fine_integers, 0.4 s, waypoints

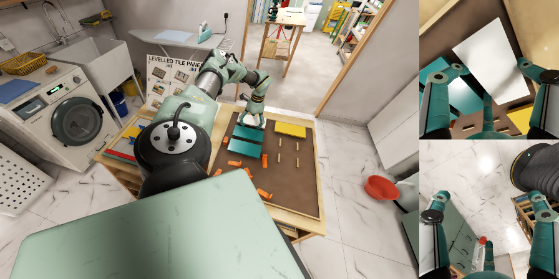R 346 -476 267, 0 0 -100, 0 100 0, 142, tips 0 -82 147, 71 41 147, -71 41 147. L 467 604 27, 0 0 -100, 62 79 0, 81, tips 0 60 146, 34 -24 146, -36 -25 146. Base. Head 71 50. Camera 51 73 642, 21 61 -77, 95 -33 0
34561,-47587,26725,3,-31394,-12,14210,0,-8183,14668,7069,4080,14675,-7072,4081,14673,46692,60431,2749,-10258,-29676,-6,8139,0,6031,14599,3450,-2440,14587,-3593,-2455,14618,0,0,0,12387,8698

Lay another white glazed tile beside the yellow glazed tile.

34553,-47614,26721,5,-31414,-10,14210,0,-8180,14669,7068,4079,14675,-7068,4079,14675,40218,57843,7617,-10187,-29715,82,6613,0,3554,14428,2757,-418,14188,-3104,-835,14318,6,-28,-8,12376,8698
